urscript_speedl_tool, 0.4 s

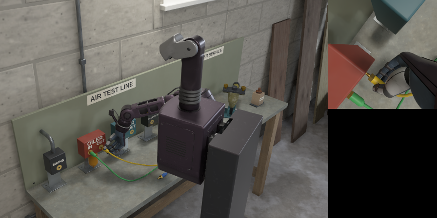R -229 959 1340, -67 53 -51, 33 84 44, 11, tips 13 25 105, 18 49 106, 4 48 106, -11 44 103, -23 43 92. Base. Camera 1096, 2 48 88, 100 -3 0

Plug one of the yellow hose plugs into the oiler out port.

speedl(in_tool([0.007, -0.001, 0.001, 0.00, 0.00, 0.00]), a=5)
rq_move(255)
set_thumb([0.011, 0.062, -0.048])
set_index([-0.003, -0.035, -0.024])
set_middle([0.002, -0.020, -0.013])
set_ring([0.000, 0.000, 0.000])
set_little([0.000, -0.002, 0.000])
set_base([0.000, 0.000, 0.000])
